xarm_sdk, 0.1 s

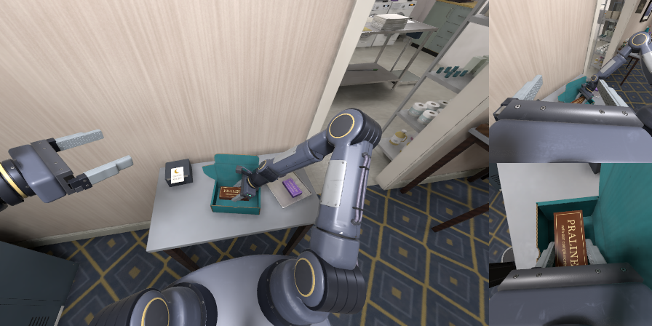R 460 -58 73, 15 59 -80, 97 -26 -1, 57. L 354 205 524, 63 -73 -25, -76 -65 -3, 110. Base. Head -12 50. Camera 47 -15 786, 63 -13 -77, -20 -98 0
right.set_servo_cartesian([460.0, -58.0, 73.4, -179.6, -37.3, 74.6])
right.set_gripper_position(440)
left.set_servo_cartesian([353.8, 205.4, 524.4, -173.6, -75.6, -55.8])
left.set_gripper_position(850)
base.move(0.0, 0.0, 0.0)
head.move(-11.6, 50.3)

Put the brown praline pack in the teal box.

right.set_servo_cartesian([459.9, -57.6, 41.7, -180.1, -37.0, 74.9])
right.set_gripper_position(432)
left.set_servo_cartesian([354.0, 205.2, 524.3, -173.5, -75.6, -55.9])
